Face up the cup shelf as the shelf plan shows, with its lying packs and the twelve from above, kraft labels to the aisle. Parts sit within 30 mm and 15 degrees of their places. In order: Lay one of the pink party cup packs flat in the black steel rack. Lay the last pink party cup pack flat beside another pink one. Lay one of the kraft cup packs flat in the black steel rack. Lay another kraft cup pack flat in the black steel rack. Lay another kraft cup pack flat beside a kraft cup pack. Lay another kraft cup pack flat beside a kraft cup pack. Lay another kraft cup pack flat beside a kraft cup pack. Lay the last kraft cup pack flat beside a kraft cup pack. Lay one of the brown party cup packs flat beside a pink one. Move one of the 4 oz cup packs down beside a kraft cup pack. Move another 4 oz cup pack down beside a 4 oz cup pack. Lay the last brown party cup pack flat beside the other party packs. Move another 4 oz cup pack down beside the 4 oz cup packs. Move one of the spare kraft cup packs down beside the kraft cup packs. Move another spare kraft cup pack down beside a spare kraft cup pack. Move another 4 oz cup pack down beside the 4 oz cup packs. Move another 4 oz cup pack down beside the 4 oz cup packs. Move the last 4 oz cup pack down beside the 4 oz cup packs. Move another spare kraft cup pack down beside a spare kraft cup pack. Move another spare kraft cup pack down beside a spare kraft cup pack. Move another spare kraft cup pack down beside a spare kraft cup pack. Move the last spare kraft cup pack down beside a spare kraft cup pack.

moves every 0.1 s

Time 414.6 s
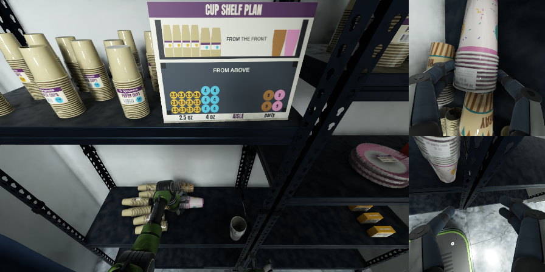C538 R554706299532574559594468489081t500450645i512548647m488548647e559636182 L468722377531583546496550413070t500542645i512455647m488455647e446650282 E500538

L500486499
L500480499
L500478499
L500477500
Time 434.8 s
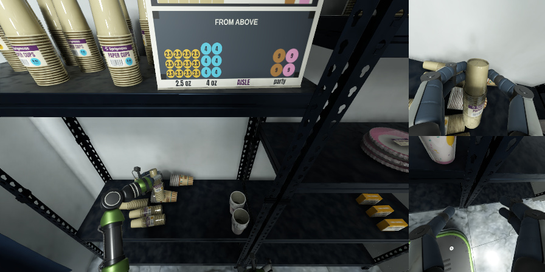C538 R557707302532574559594468490081t500450645i512548647m488548647e562637184 L437657381508548587597477503035t500526645i512476646m488474647e444659254 E500538

L538500495514519502500
L537501494513518502500
L533502494512516502500
L527502494509513501500
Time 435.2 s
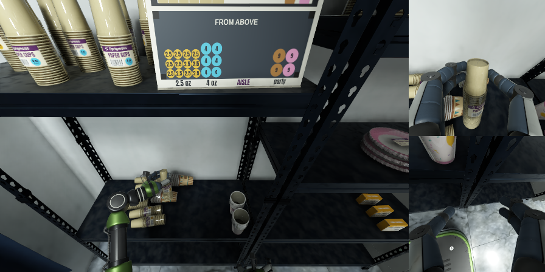C538 R557707302532574559594468490081t500450645i512548647m488548647e562637184 L452657379528533590595482477035t500526645i512476646m488474646e445659252 E500538

L516502496506508500500
L508501497
hold
hold
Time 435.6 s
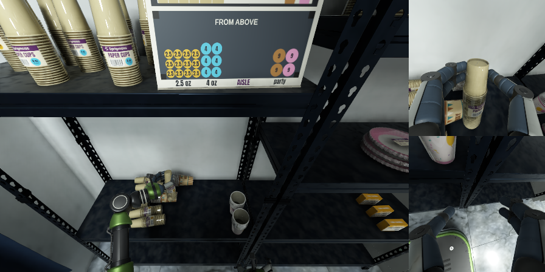C538 R557707302532574559594468490081t500450645i512548647m488548647e562637184 L456657378535528590594483469035t500526645i512476646m488474646e445659252 E500538

hold
B500501500
B498506500
B494514500
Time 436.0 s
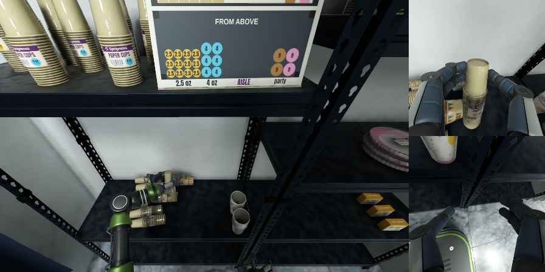C538 R556707301532574559594468490081t500450645i512548647m488548647e562637184 L456657378535528589594483469035t500526645i512476646m488474646e444659252 E500538

B489524500
B485534500
B482543500
L498499499 B479550500
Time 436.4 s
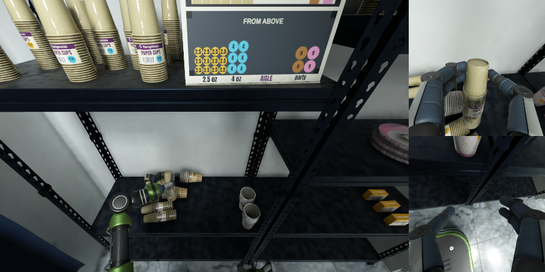C538 R550710296531574560594468491081t500450645i512548647m488548647e559640180 L449661372534528590594483470035t500526645i512476646m488474646e441663247 E500538

B477555500
B475559499
B474561499
B473561500
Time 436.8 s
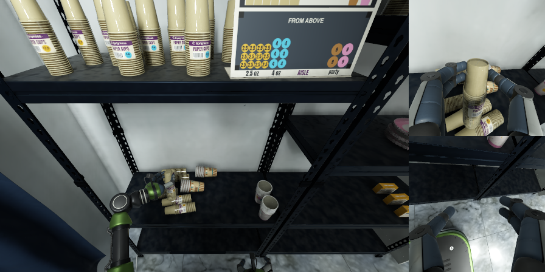C538 R552711297531574559594468490081t500450645i512548647m488548647e562641181 L451661373534528590594483470035t500526645i512476646m488474646e444663248 E500538

B474560500
B476557500
B478553500
B480547500
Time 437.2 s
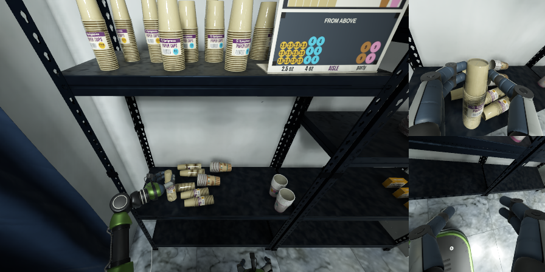C538 R551715297533574559594468489081t500450645i512548647m488548647e558645180 L451665374536528589593483468035t500526645i512476646m488474646e441667250 E500538

B483540500
B486531500
B491521500
B495511500
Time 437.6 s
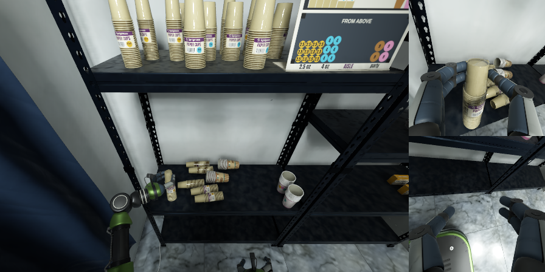C538 R555713297532574559594468489081t500450645i512548647m488548647e562644180 L455664374535528589593483469035t500526645i512476646m488474646e444666249 E500538

hold
hold
hold
hold
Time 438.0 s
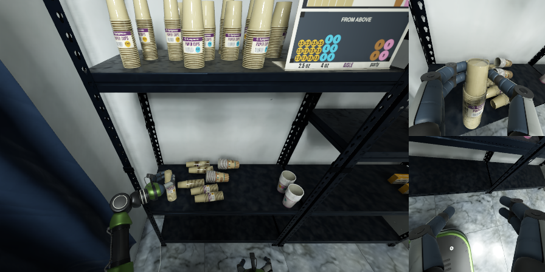C538 R550710295532574559594468489081t500450645i512548647m488548647e555640178 L450660372535528589594483469035t500526645i512476646m488474646e438662247 E500538

Lt500486496i500513496
hold
hold
hold
L503504498503503500500
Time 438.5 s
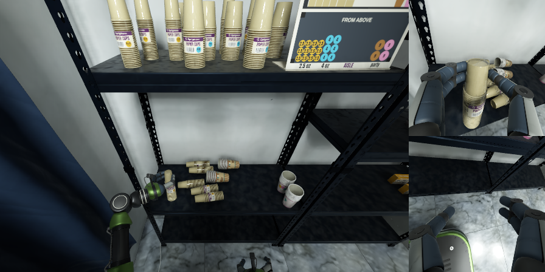C538 R555714297532574559594468489081t500450645i512548647m488548647e561644180 L455664374535528589594483469035t500526645i512476646m488474646e443666248 E500538

L506508496506507500500
L510514493509510501500
L512517491511512501500
L513520488513514501500
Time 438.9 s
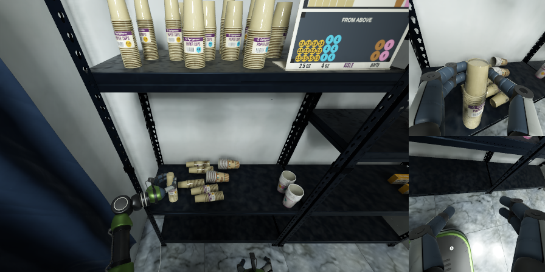C538 R555714297532574559594468489081t500450645i512548647m488548647e561644180 L457667373542522588591486461035t500526645i512476646m488474646e443666248 E500538

L513521486514514500500
L510520484514514500500
L507519483513513500500
L503515485510511500500
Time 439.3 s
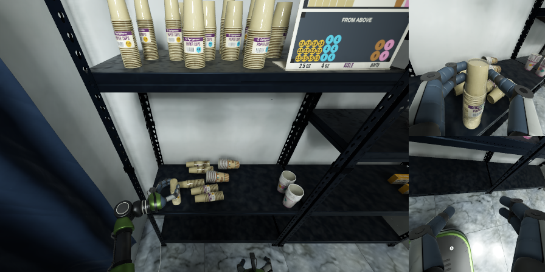C538 R555714297532574559594468489081t500450645i512548647m488548647e561644180 L462675367557507582582495443035t500526645i512476646m488474646e442666250 E500538

L501512487508509500500
L500507492505506500500
L500504495
hold
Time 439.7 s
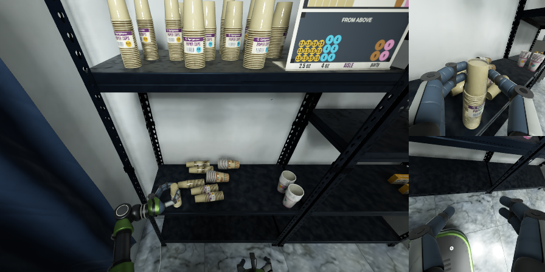C538 R555714297532574559594468489081t500450645i512548647m488548647e561644180 L462678364563501577577499437035t500526645i512476646m488474646e442666251 E500538

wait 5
L501500500
hold
hold
hold
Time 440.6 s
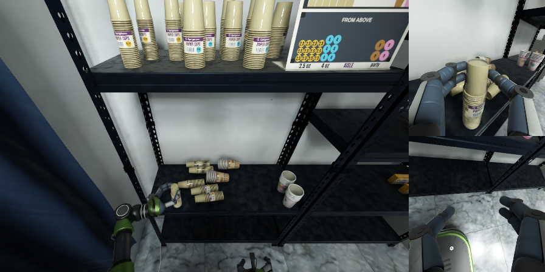C538 R555714297532574559594468489081t500450645i512548647m488548647e561644180 L462678364563501577577499437035t500526645i512476646m488474646e442666251 E500538

L499503500501503499500
L499507500501505499500
L498509501501507499500
L499510501501506500500
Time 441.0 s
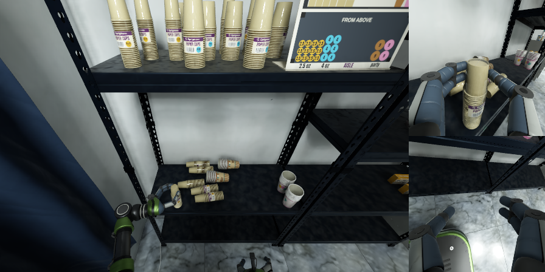C538 R555714297532574559594468489081t500450645i512548647m488548647e561644180 L462681364568500574574499432035t500526645i512476646m488474646e440665254 E500538

L499510501501505500500
L500512500
L500511499
L500509499t500490497i500509497m500510497
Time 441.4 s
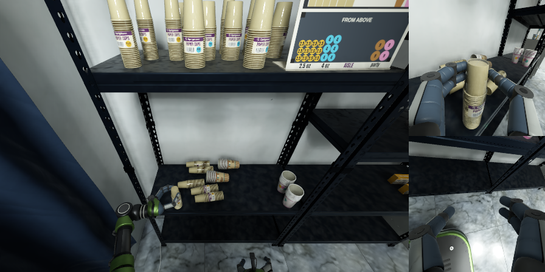C538 R555714297532574559594468489081t500450645i512548647m488548647e561644180 L462684364570499571571500430035t500526645i512476646m488474646e439665258 E500538

Lt500496499i500503499m500503499
Lt500501500i500499500m500499500
Lt500502500i500498500m500498500
Lt500503500i500497500m500497500
Lt500504500i500496500m500496500
Lt500503500
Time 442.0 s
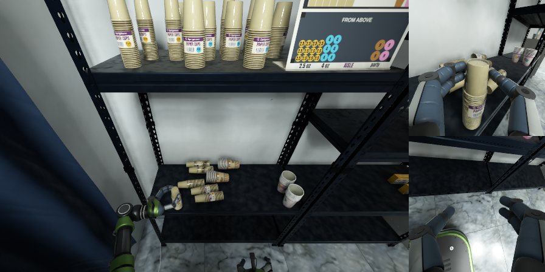C538 R555714297532574559594468489081t500450645i512548647m488548647e561644180 L462685364570499571571500430043t500531645i512472646m488470646e439665258 E500538

Li500496500m500498500
hold
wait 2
L501491500
L501482500
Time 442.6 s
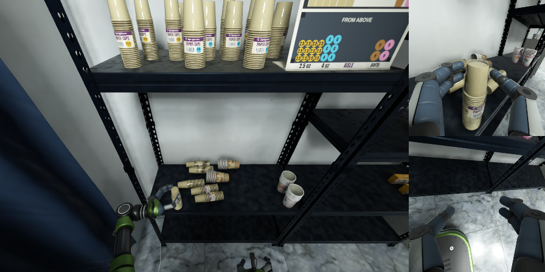C538 R555714297532574559594468489081t500450645i512548647m488548647e561644180 L462684364570499571571500430047t500532645i512469646m488469646e439665258 E500538

L500473499
L501469498t500501500i500499500m500499500
L507467496503500502500
L514468492507501505500
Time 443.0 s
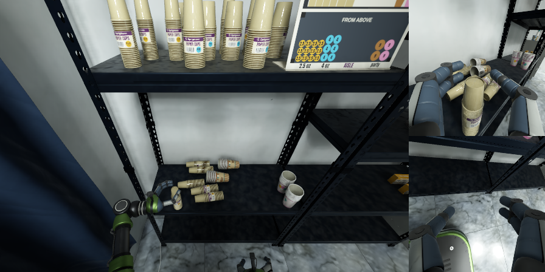C538 R555714297532574559594468489081t500450645i512548647m488548647e561644180 L462675364570499571571500430047t500533645i512468646m488468646e440665256 E500538

L520473487511503508500
L523479484515505511500
L523486483517507513500
L521493483518508514500
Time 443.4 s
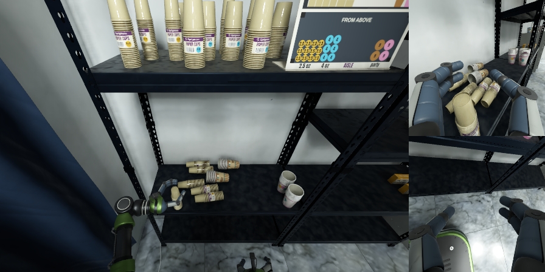C538 R555714297532574559594468489081t500450645i512548647m488548647e561644180 L470667358574497567566522428048t500533645i512468646m488468646e442666252 E500538

L518497485517509514500
L516499485517510514500
L515501486517510515500
L515502486517510515500
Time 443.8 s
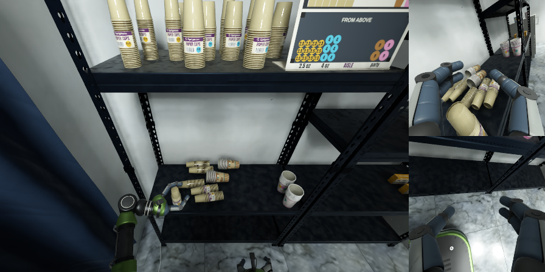C538 R555714297532574559594468489081t500450645i512548647m488548647e561644180 L476667353582497558552547429048t500533645i512468646m488468646e443666250 E500538

L515502487517510514500
L515503488517510514500
L515503489517510514500
L516503489517511514500
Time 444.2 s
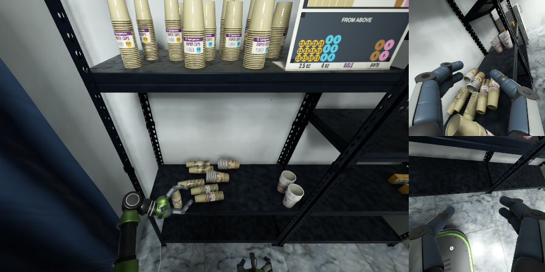C538 R555714297532574559594468489081t500450645i512548647m488548647e561644180 L481668349588501548534568435048t500533645i512468646m488468646e443666250 E500538

L515504490517511514500
L515503491517511514500
L515504493516511514500
L515503495516512514500
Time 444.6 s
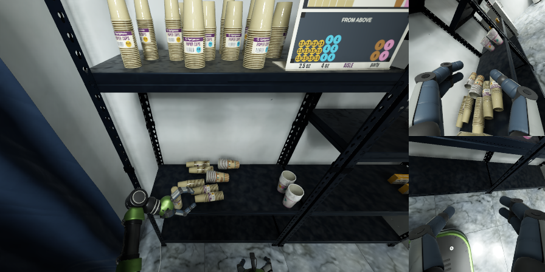C538 R555714297532574559594468489081t500450645i512548647m488548647e561644180 L487670346593507537514584447048t500533645i512468646m488468646e444666251 E500538

L514504497516512514500
L514504498516513514500
L512504501515513514500
L511503503515514513500
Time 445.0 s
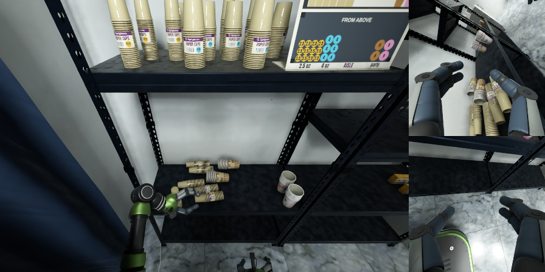C538 R555714297532574559594468489081t500450645i512548647m488548647e561644180 L491672346595517524493593463048t500533645i512468646m488468646e444665254 E500538

L509503506515514513500
L508503508515514513500
L507503509514515513500
L506503510514515513500
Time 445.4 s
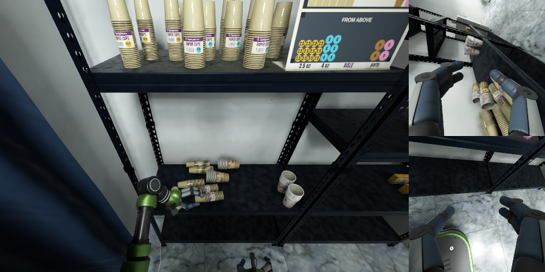C538 R555714297532574559594468489081t500450645i512548647m488548647e561644180 L494673348595528512474595482048t500533645i512468646m488468646e445664261 E500538

L505503511514515513500
L504502512514515513500
L503502514513516513500
L502502514513516513500
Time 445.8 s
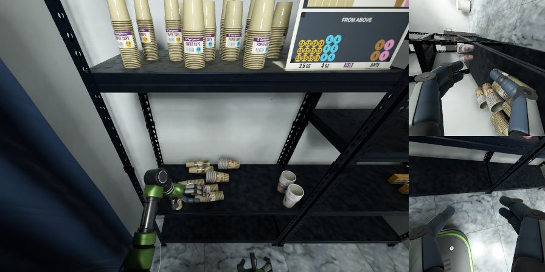C538 R555714297532574559594468489081t500450645i512548647m488548647e561644180 L495675352591541500459591503048t500533645i512468646m488468646e447662268 E500538

L501502515513516513500
L500502516513516513500
L499503517512516513500
L498504518512516513500
